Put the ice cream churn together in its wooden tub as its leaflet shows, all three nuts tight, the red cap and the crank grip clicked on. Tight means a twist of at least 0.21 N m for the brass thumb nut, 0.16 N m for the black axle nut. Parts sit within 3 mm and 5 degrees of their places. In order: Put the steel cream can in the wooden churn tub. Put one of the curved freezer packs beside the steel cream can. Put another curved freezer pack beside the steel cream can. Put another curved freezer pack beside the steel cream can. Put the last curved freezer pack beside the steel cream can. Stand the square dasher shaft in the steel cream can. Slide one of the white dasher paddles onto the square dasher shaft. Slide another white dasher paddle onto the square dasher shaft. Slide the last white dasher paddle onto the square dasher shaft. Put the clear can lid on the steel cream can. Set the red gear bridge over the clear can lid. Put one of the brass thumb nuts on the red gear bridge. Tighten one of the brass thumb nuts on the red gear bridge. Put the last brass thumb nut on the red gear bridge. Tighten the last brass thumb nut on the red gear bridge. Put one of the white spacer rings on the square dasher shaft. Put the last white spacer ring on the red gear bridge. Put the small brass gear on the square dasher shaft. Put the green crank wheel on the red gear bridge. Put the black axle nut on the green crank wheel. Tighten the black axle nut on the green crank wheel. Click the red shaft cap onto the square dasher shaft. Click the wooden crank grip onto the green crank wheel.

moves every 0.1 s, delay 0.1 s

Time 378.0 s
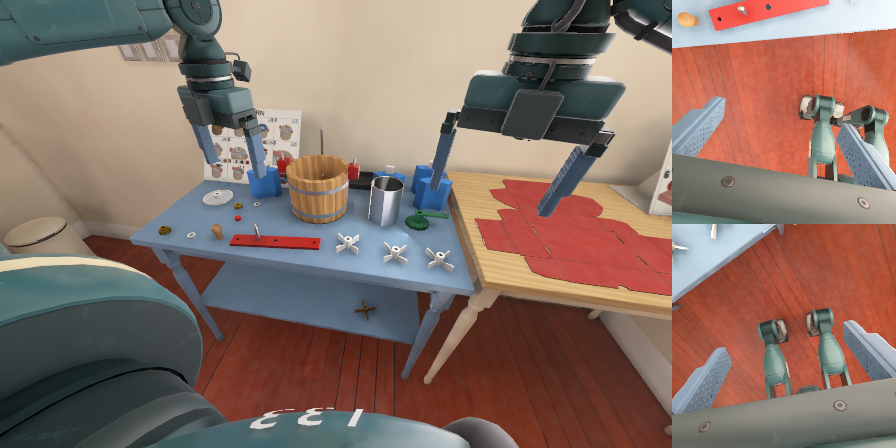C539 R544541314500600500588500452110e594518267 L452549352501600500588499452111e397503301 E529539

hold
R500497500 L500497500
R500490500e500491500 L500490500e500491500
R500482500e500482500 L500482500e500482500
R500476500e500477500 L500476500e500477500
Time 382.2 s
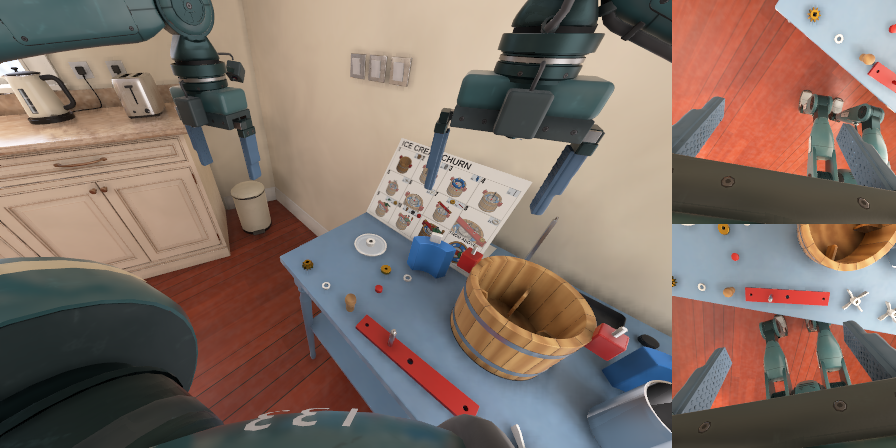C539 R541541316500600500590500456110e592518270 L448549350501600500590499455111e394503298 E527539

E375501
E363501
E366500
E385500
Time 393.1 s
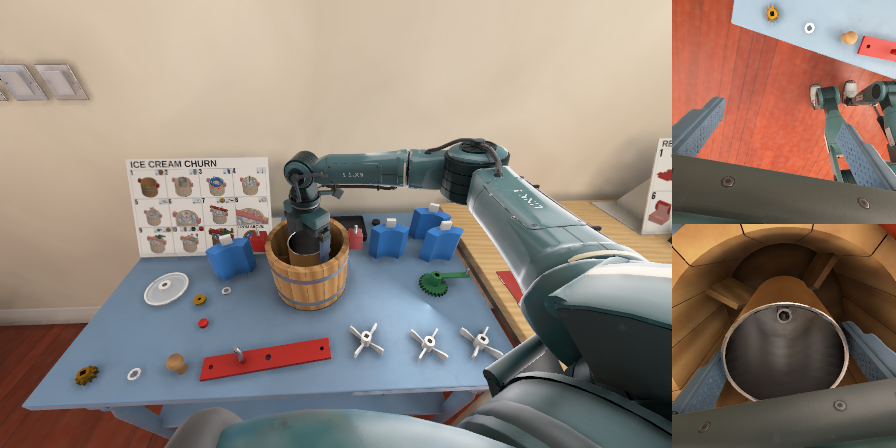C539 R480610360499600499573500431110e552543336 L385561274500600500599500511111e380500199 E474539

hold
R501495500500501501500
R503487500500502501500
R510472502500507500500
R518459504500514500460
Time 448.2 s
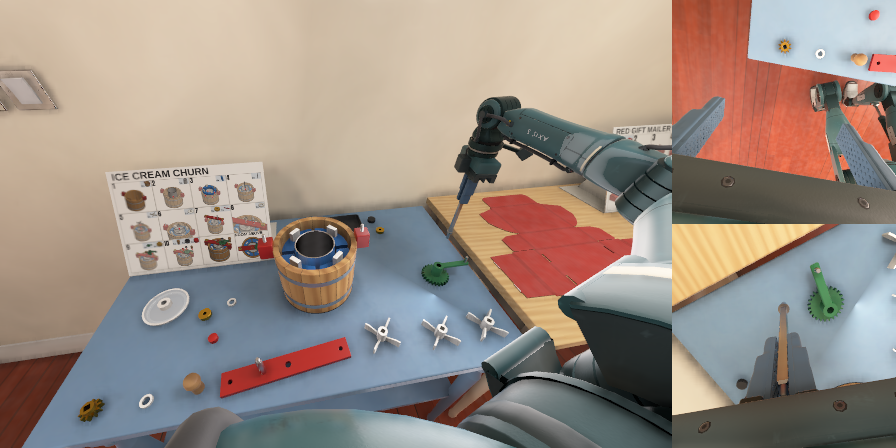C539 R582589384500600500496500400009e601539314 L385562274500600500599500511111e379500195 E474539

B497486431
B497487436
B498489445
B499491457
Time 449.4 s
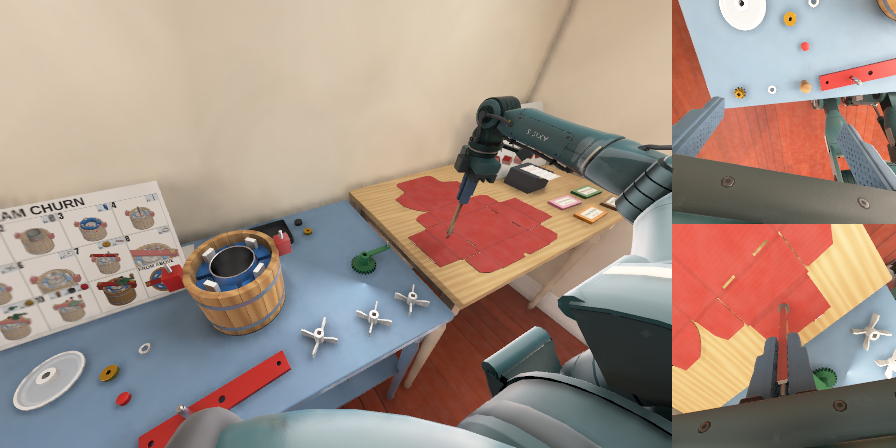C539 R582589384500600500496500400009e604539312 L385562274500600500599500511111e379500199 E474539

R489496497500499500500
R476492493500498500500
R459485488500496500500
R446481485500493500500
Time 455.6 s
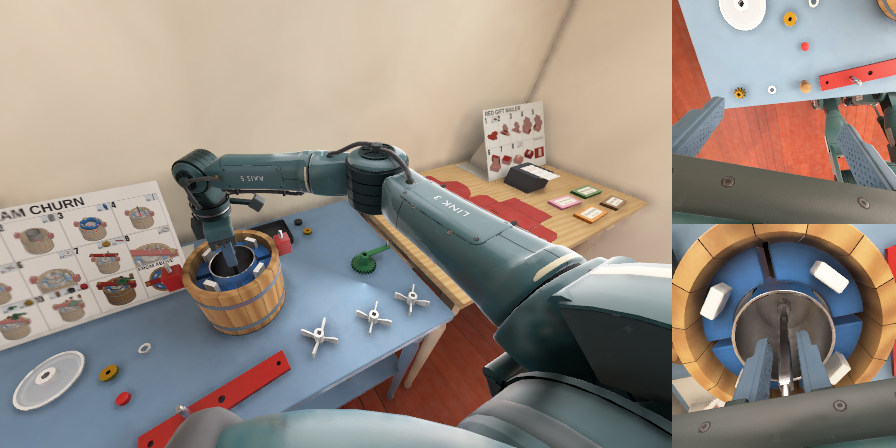C539 R438602343499600500546501411025e513541328 L385562274500600500599500511111e380500199 E474539

R503468500
R509458500
R520462499
R532475499
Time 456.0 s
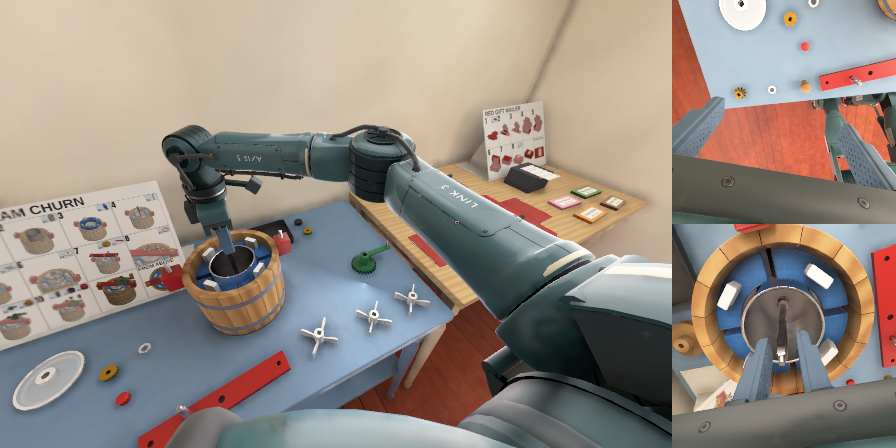C539 R440590343499600500546500411025e514535328 L385562274500600500599500511111e380500199 E474539

R546493500
R556507500500501499511
R562518499
R563523499
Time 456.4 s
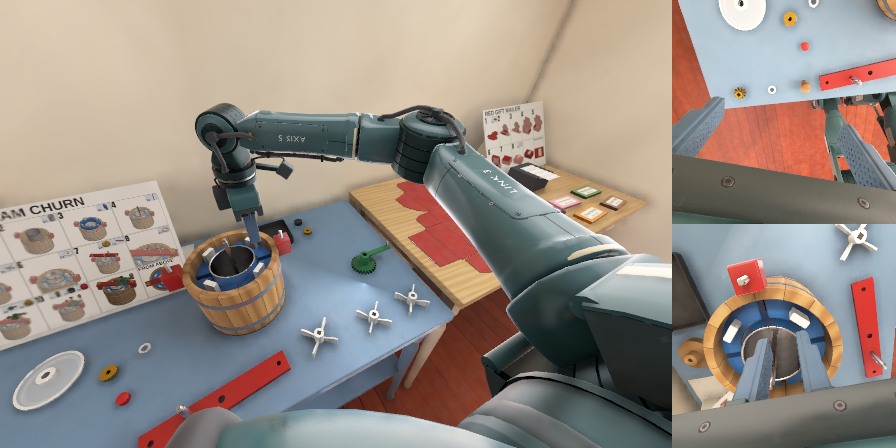C539 R458585343499600501545501411025e533532334 L385562274500600500599500511111e380500199 E474539

R562527499
R562530499
R561531499
R560531499
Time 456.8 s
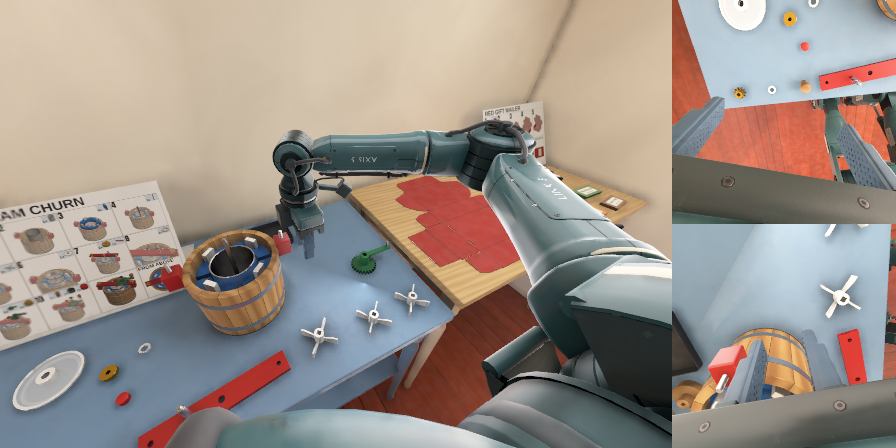C539 R484596343500600501545501411036e560538335 L385562274500600500599500511111e380500199 E474539

R560532499499501500500
R559532499e553507477
R559531499
R559530499
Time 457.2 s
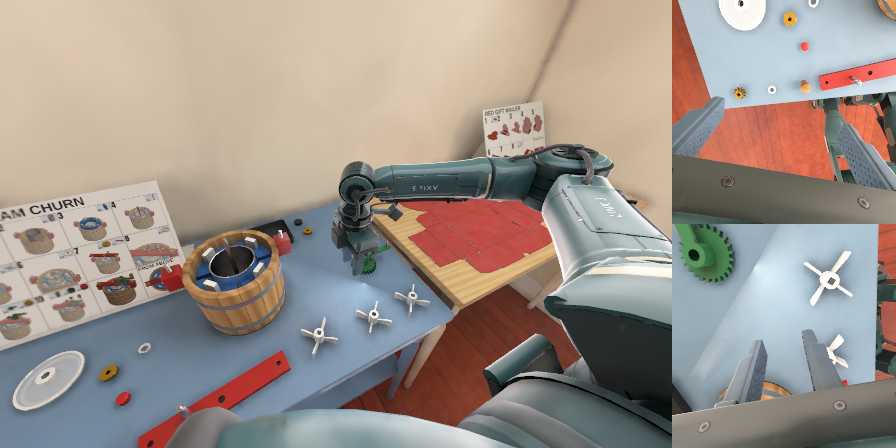C539 R510609343499600500544500410036e584543327 L385562274500600500599500511111e379500199 E474539

R559531499
R557530499
R550526499
R540521500
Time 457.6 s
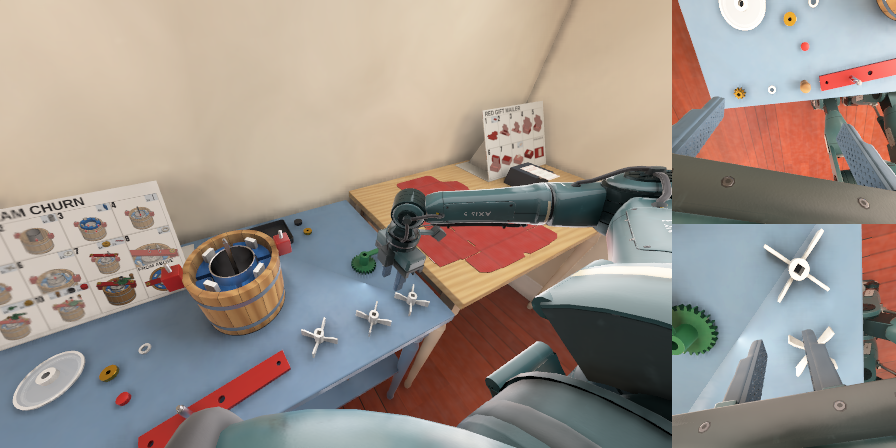C539 R535622342500600500545500410036e602545314 L385562274500600500599500511111e379500199 E474539

R527514500500501500500
R516508500
R507504500
hold
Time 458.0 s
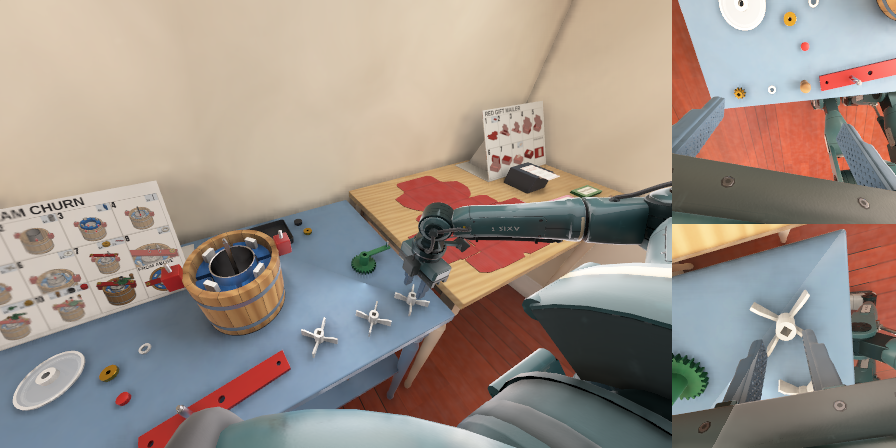C539 R548629342499600500544500410036e608545307 L385562274500600500599500511111e379500199 E474539

hold
hold
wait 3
R499499501
hold
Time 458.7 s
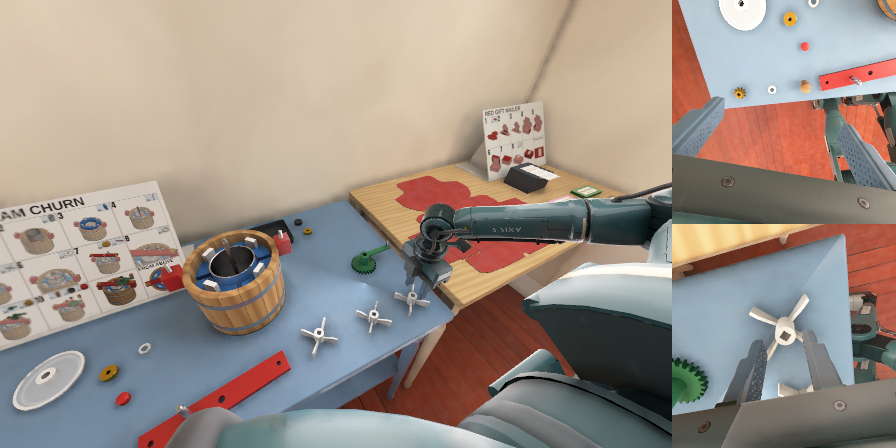C539 R548629342500600500544500410036e608545306 L385562274500600500599500511111e380500199 E474539

R500500500
hold
R500502500
R500506499
R500511498500499499500
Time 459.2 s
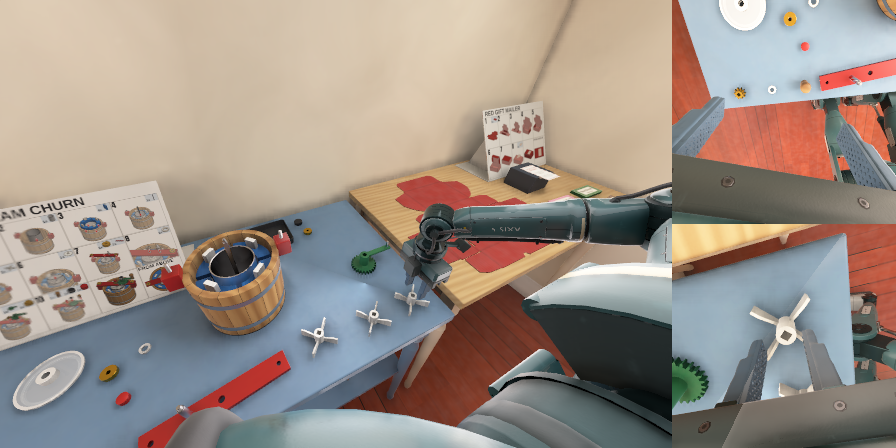C539 R548630343500600500544500410036e608545307 L385562274500600500599500511111e380500199 E474539

R500516498
R500519499
R500514500
R500507500500500500475
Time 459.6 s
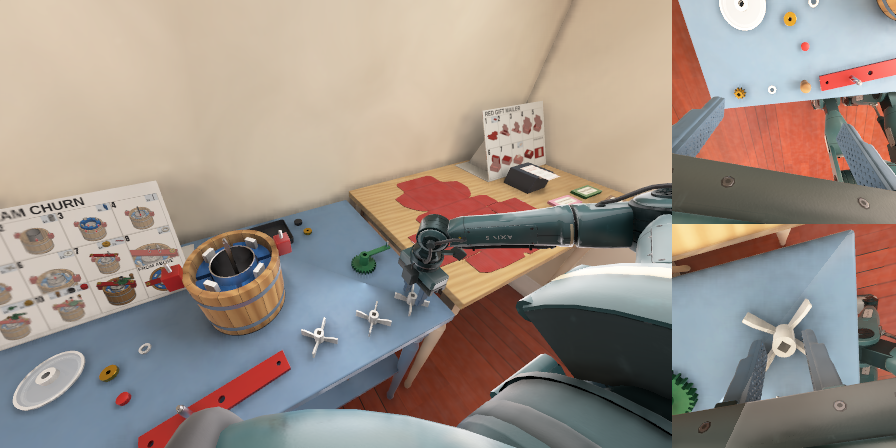C539 R548637342500600500545499411036e607547308 L385562274500600500599500511111e380500199 E474539

R500502500
hold
hold
hold
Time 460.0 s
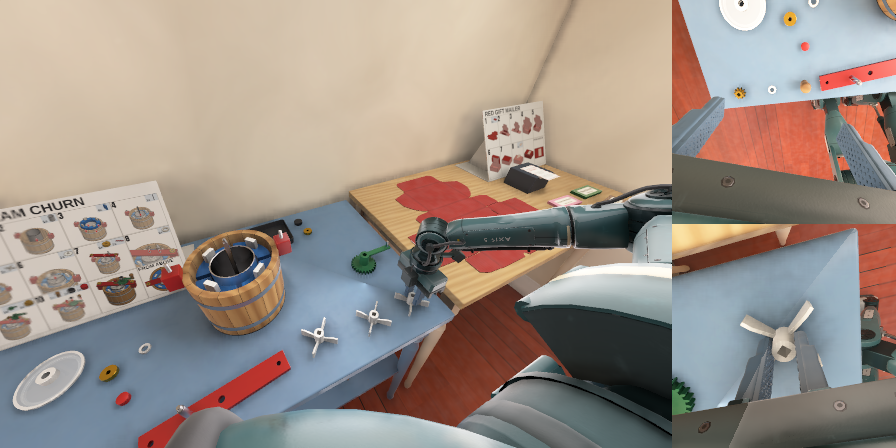C539 R548638342501600500545500411021e606548309 L385562274500600500599500511111e380500199 E474539

hold
R500498500
R498492500
R493482500
R483469500
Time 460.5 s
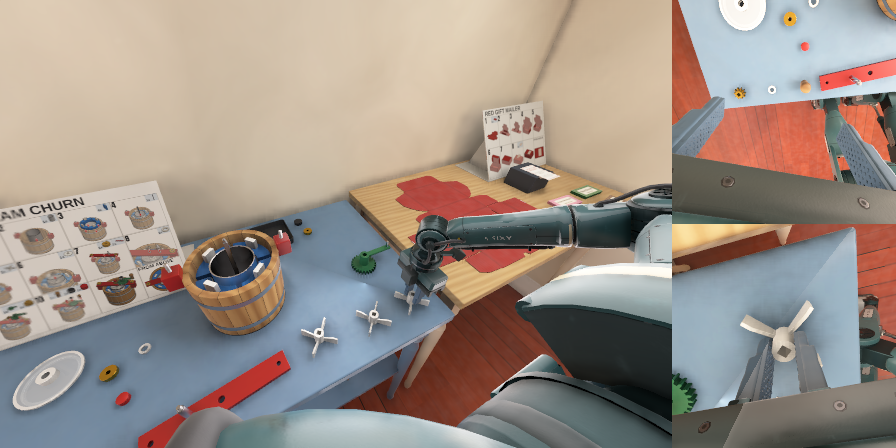C539 R548635342501600500545500411021e606547309 L385562274500600500599500511111e380500199 E474539

R472460500
R459459501500499500500e481493521
R449462501500498500500e469493530
R443464501500495500500e463491533
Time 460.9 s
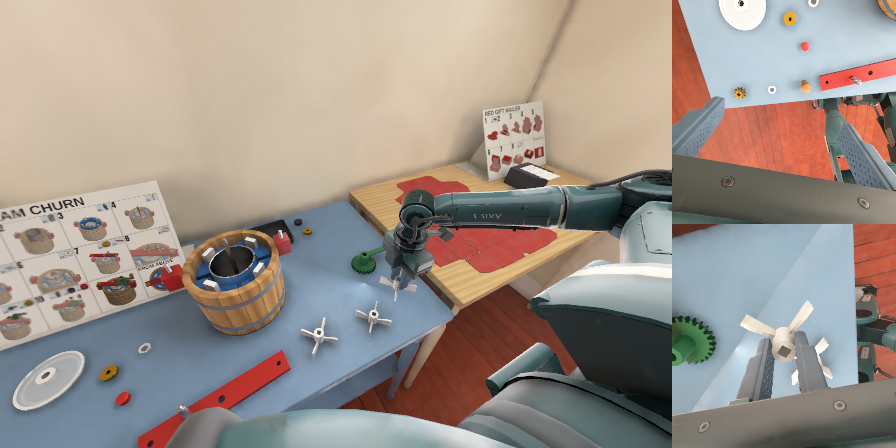C539 R534619342500600500545500411021e603545313 L385562274500600500599500511111e379500199 E474539

R441466501500491500500
R440466501500486500500
R440466501500481500500
R440466501500476501500
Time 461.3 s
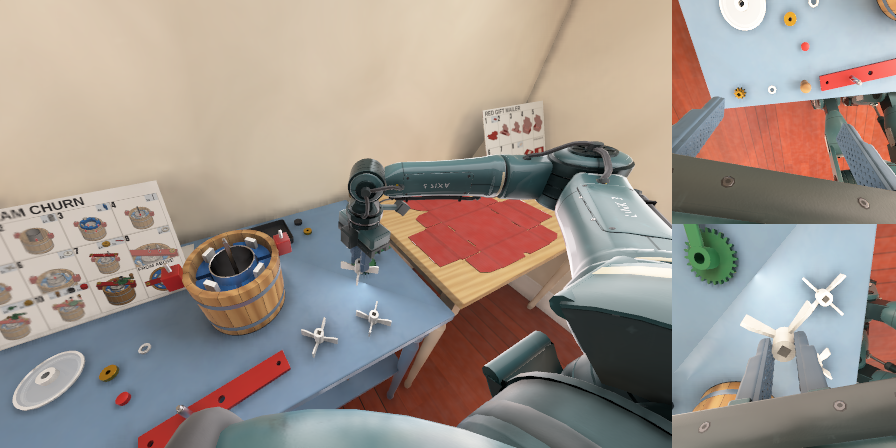C539 R508604342501600500559500419021e585541327 L385562274500600500599500511111e380500199 E474539

R440466501500474501500
R441467501500474500500
R440468501500475500500
R438470501500478501500e440483503
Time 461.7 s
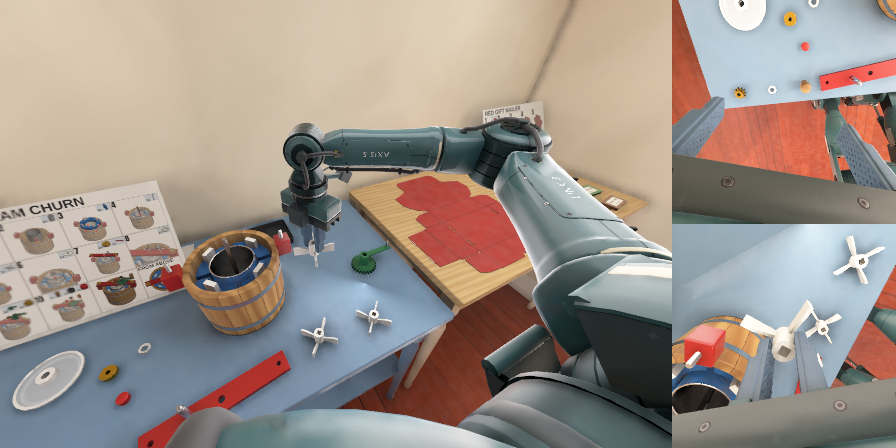C539 R483590343501600500585499447021e561536335 L385562274500600500599500511111e380500199 E474539

R437472502500483501500
R437474502500489501500
R439478501500494501500
R445481502
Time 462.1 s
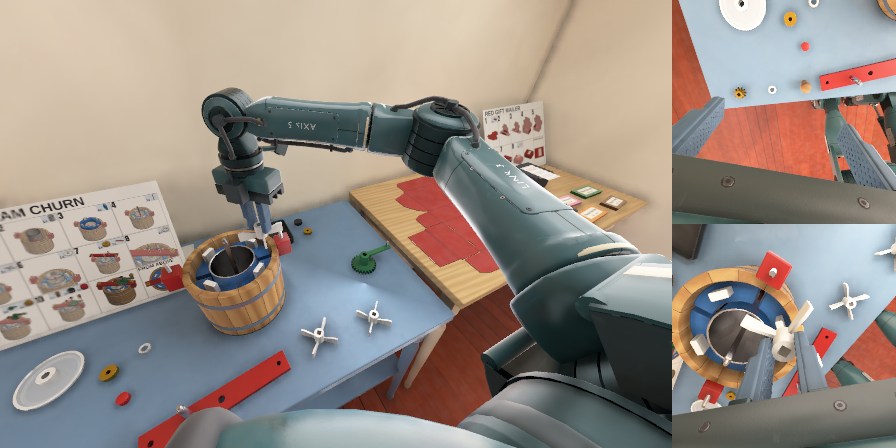C539 R456578343500600499594499467021e534530334 L385562274500600500599500511111e380500199 E474539

R455484502
R469489501501500500500
R482494501
R493498502
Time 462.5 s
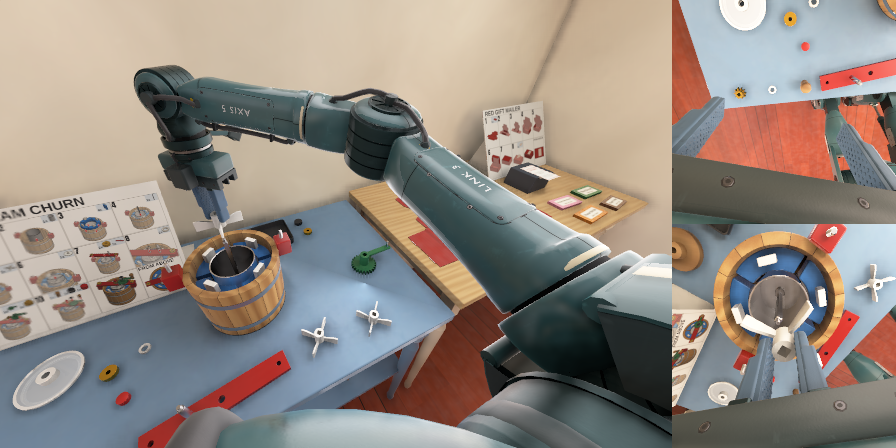C539 R439572343501600499595499469021e513527326 L385562274500600500599500511111e380500199 E474539

hold
R500500501
hold
R500502500
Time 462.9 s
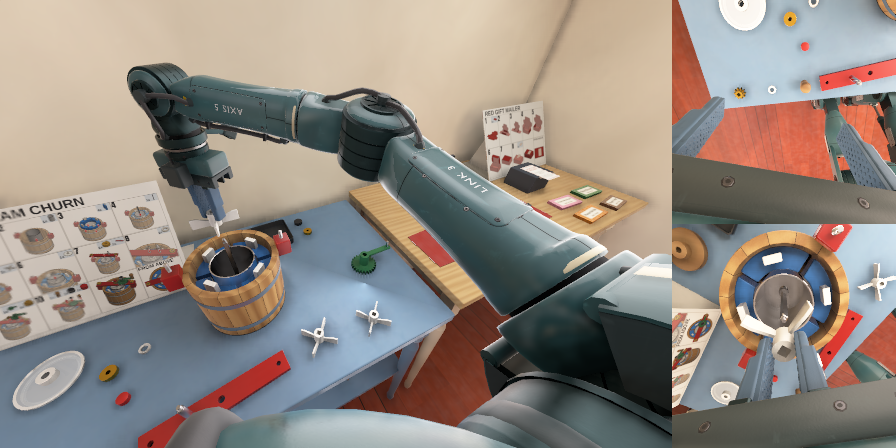C539 R438572343500600500595500468021e510526325 L385562274500600500599500511111e380500199 E474539

R500507500501498500500
R501514501501496500500
R501521501501494500500
R501524501501494500500
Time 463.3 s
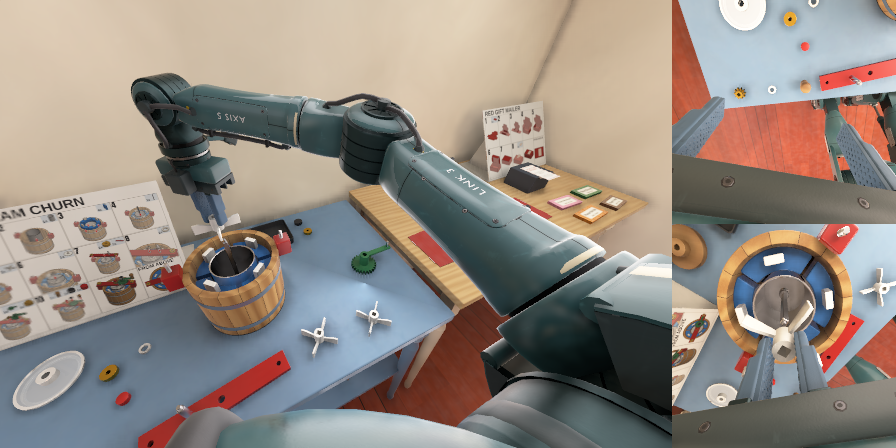C539 R438576344500600501596500472021e511528325 L385562274500600500599500511111e380500199 E474539

R500520500
R500514501
R500512500
R500513500
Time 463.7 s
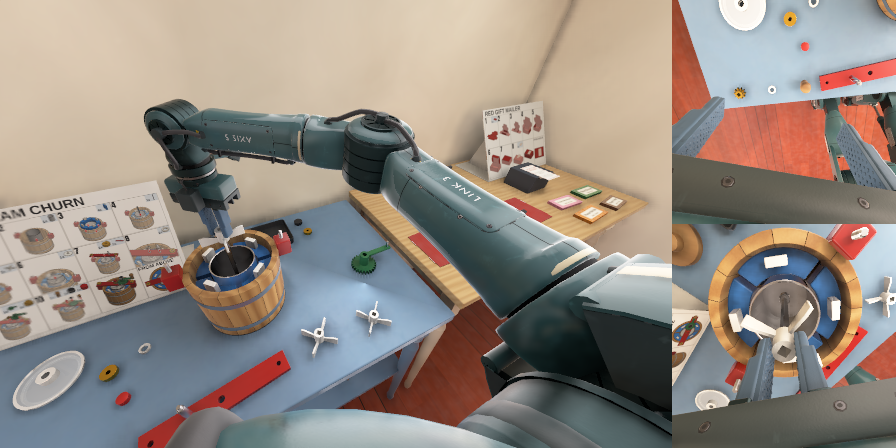C539 R438584344500600502597500476021e512532326 L385562274500600500599500511111e380500199 E474539

R500518500500502500500
R500525500500503500500
R500530501500504500500
R500531501500505501500
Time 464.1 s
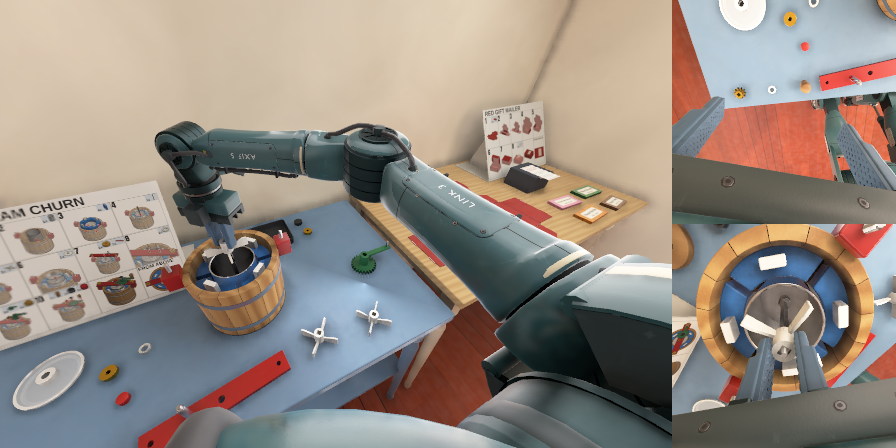C539 R438593344500600502596500474021e512536327 L385562274500600500599500511111e380500199 E474539

R500530500500504501500
R500526500500503500500
R500517500500502500500
R500509500
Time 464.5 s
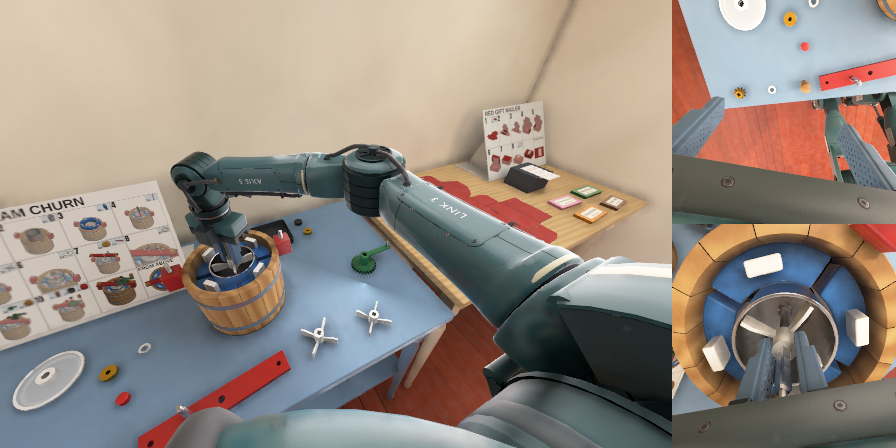C539 R438605344500600501595500468021e512542327 L385562274500600500599500511111e380500199 E474539

hold
R500501500
hold
hold
R500500500500500500514
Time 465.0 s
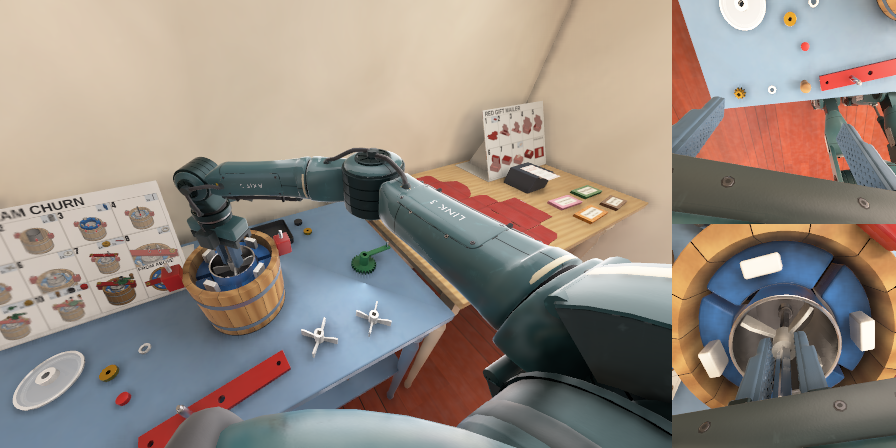C539 R438606344500600501595501468021e512543327 L385562274500600500599500511111e380500199 E474539

R500500500500500500511
hold
hold
R500498500
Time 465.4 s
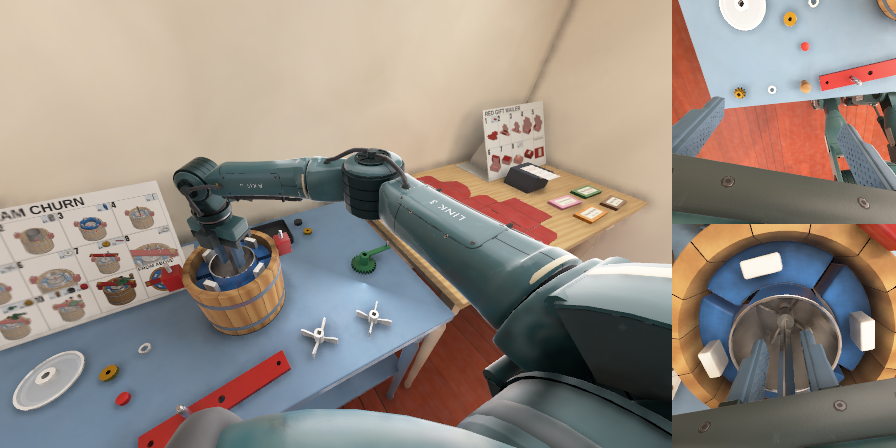C539 R438606344500600501595501468032e512543327 L385562274500600500599500511111e380500199 E474539

R500492500
R500481500
R501464500
R503452499
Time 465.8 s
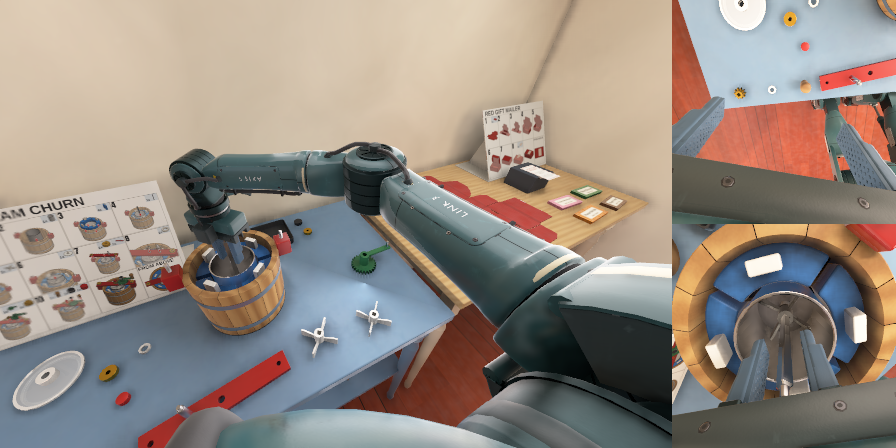C539 R438601344500600501595501468032e512542327 L385562274500600500599500511111e380500199 E474539

R512452497500497500500
R522461495500494500500
R535478494500491499500
R545496492499489499500
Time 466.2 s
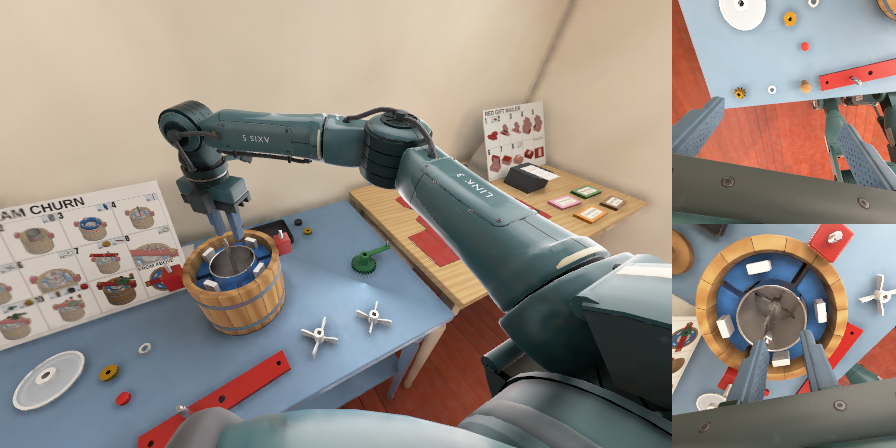C539 R445582342499600502596501473032e518532329 L385562274500600500599500511111e380500199 E474539

R554514490499487499500
R558526490499485500504
R558534489499485500500
R556537490499485499500
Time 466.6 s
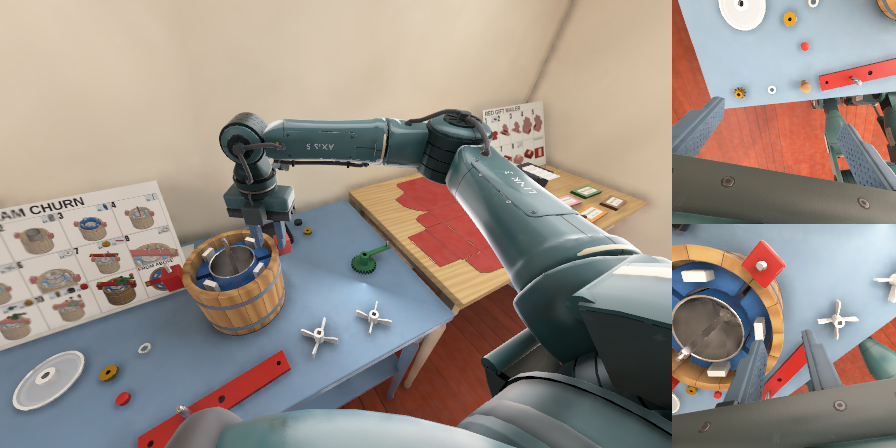C539 R467588339499600502600501493036e540534335 L385562274500600500599500511111e379500199 E474539

R554539490499485499500e551514497
R553540490499485499500
R553540490499485499500
R553540490499485500500
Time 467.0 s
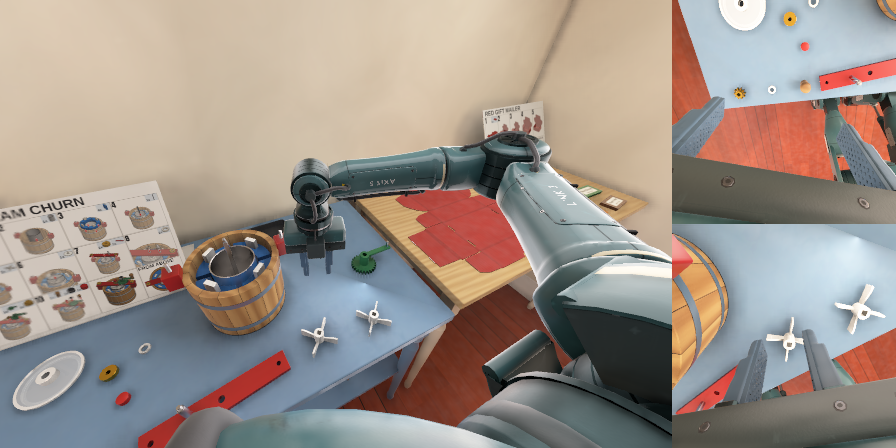C539 R490605334500600501599500515036e563540334 L385562274500600500599500511111e380500199 E474539

R552541490500485500500
R549540491500486500500
R542535492500488499500
R534528494499491499500
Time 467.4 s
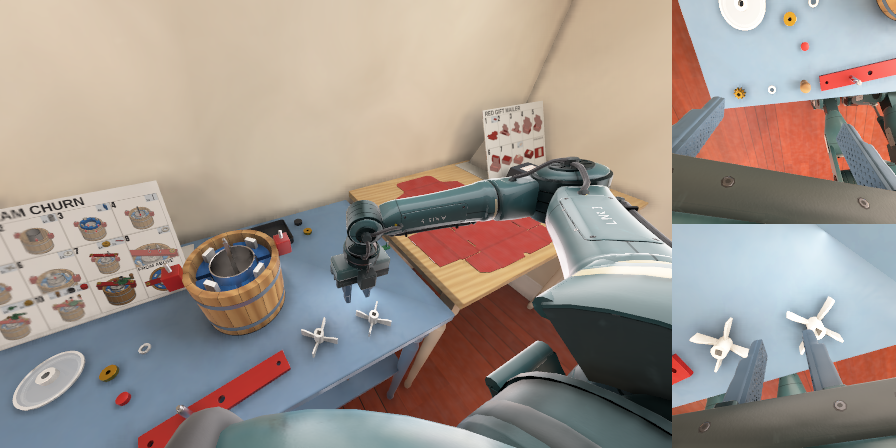C539 R512622330499600500593500536036e583547327 L385562274500600500599500511111e379500199 E474539

R522519496500494500500
R513512498500496500500
R506506499
hold
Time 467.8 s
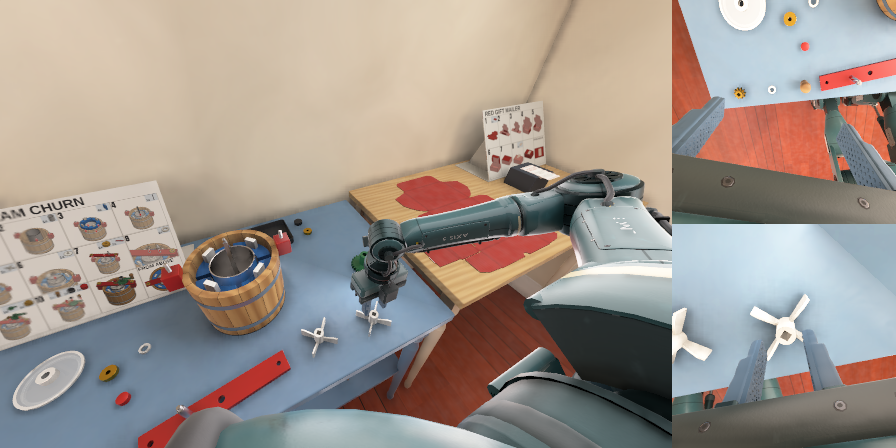C539 R521629329500600500590500544036e592549322 L385562274500600500599500511111e379500199 E474539

hold
R500500500
R500505499
R500510499
R500515499500499500500
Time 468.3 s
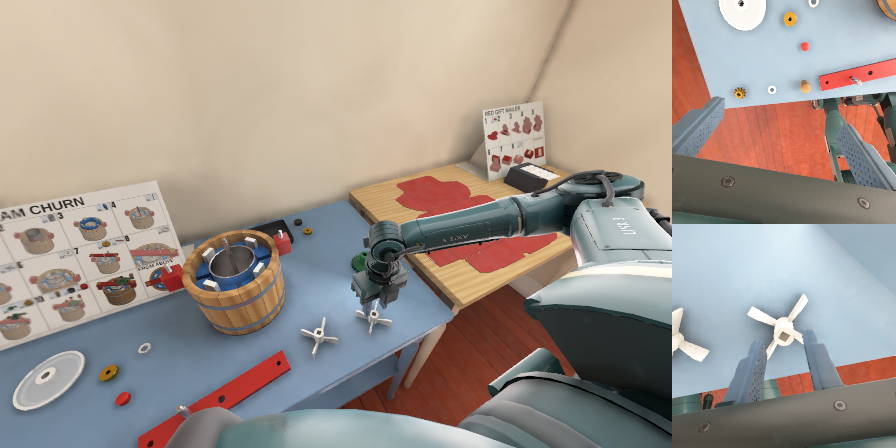C539 R521630329500600500590500544036e592550322 L385562274500600500599500511111e380500199 E474539

R500518500
R500514500
R500507500500500500474
hold
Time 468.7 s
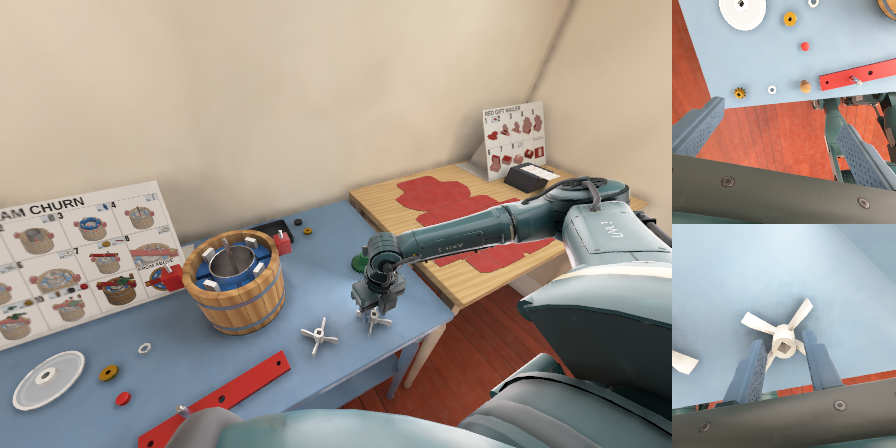C539 R521637328500600500589500545036e590552322 L385562274500600500599500511111e380500199 E474539

R500501500
hold
hold
hold
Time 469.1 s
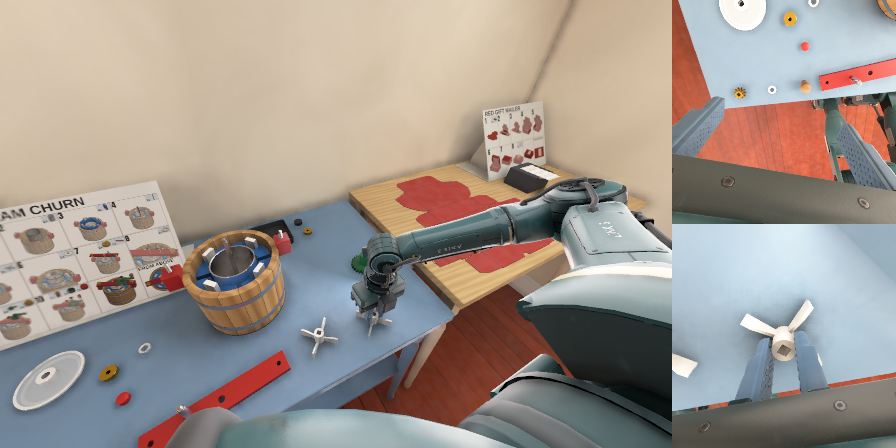C539 R521637329500600500589500545021e590552322 L385562274500600500599500511111e380500199 E474539

R500499500
R498493500
R495485501500501500500
R487471502500504500500e493488506
R478460504500507500500
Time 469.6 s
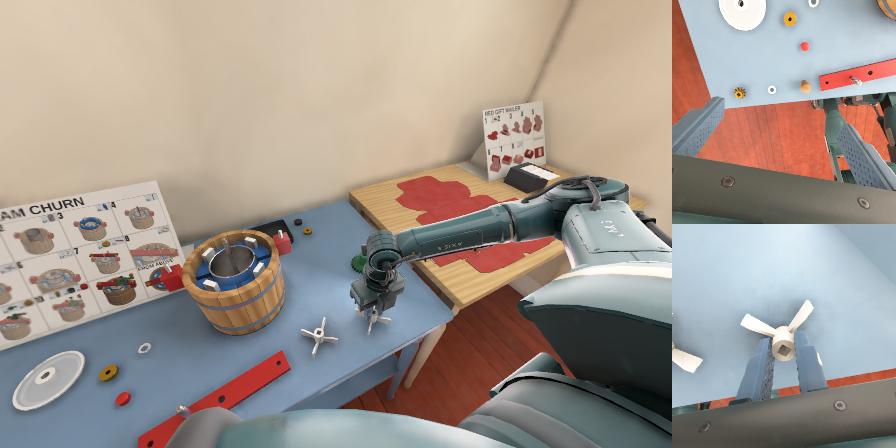C539 R520634329500600500590500544021e590551322 L385562274500600500599500511111e380500199 E474539

R467456506500512500500
R459457507500518499500
R453458508500524500500
R451459509500527500500
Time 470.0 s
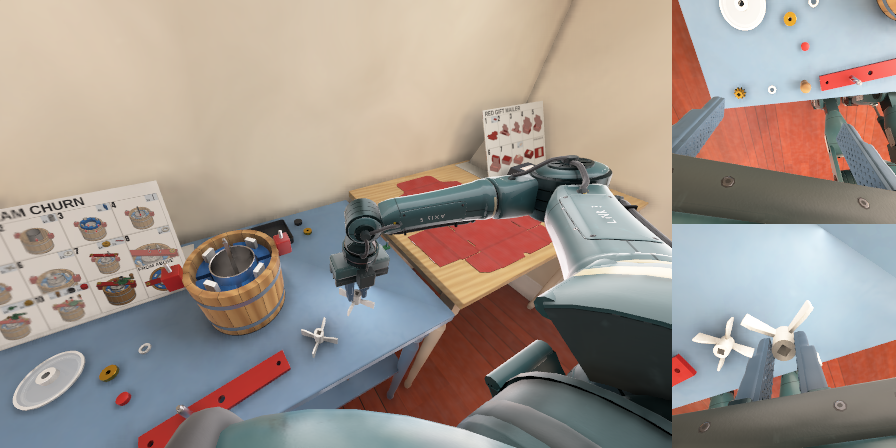C539 R507617331500600500596500528021e581546328 L385562274500600500599500511111e379500199 E474539

R450459509500528500500
R450459509500527500500
R449461509501523501500e452479507
R449463510501518501500
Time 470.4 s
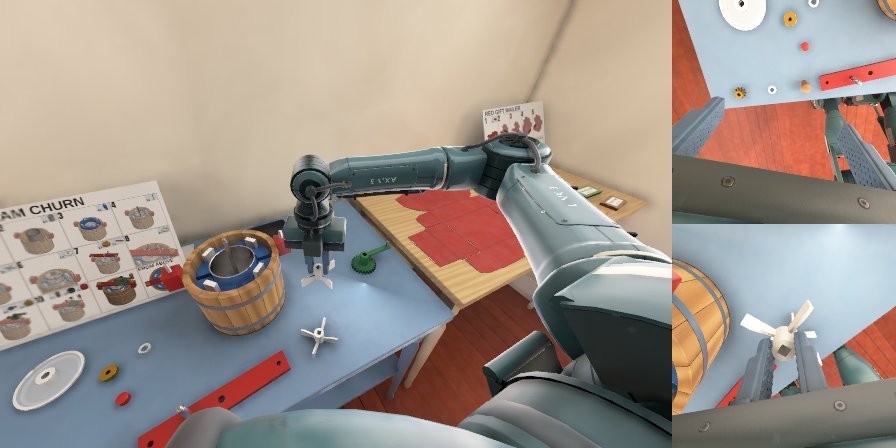C539 R486599335501600500599499487021e561540335 L385562274500600500599500511111e380500199 E474539

R447465510500511500500
R445468510500506500500
R444471510
R445473510
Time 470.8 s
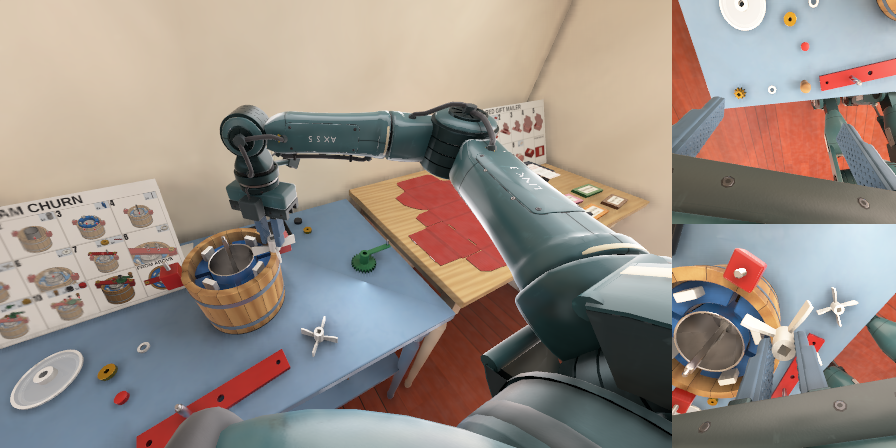C539 R463583339501600500595499469021e538531335 L385560274500600500599500511111e380499199 E474539

R452477509
R461482508501500501500
R473488507
R484493504
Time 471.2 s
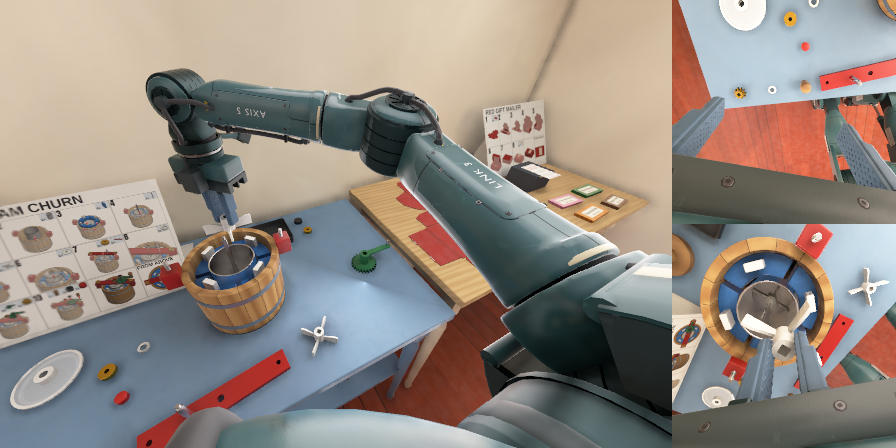C539 R443573342501600500595499468021e516526327 L385560274500600500599500511111e380499199 E474539

R493497503
hold
hold
hold
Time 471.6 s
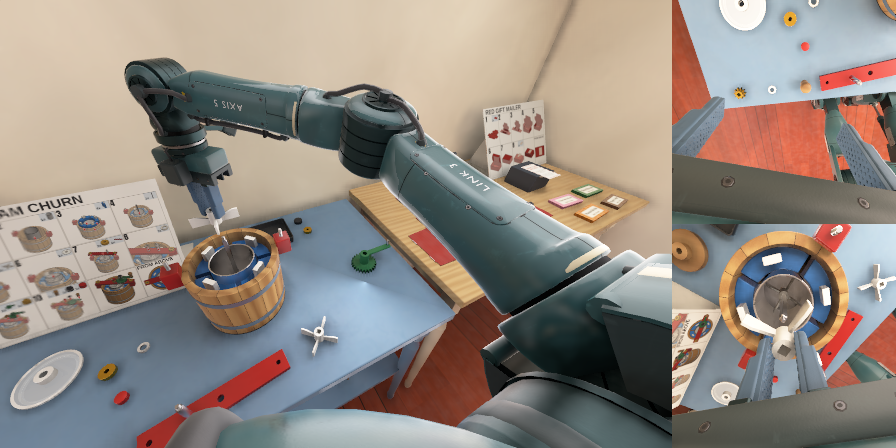C539 R438571343500600501595500468021e511525325 L385560274500600500599500511111e380499199 E474539

hold
hold
R501501500
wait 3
R500506500500499500500
